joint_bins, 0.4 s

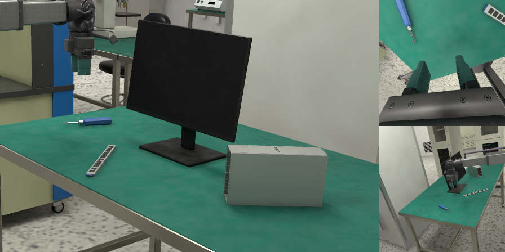R joints -27 163 163 0 -90 32, 695 330 213, 0 0 -100, -9 -100 0, 50. Torso joints 676. Base. Camera -75 -1393 552, 55 80 -26, 83 -55 5

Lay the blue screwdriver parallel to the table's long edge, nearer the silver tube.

120 164 164 129 127 146 135 128 128 128 128
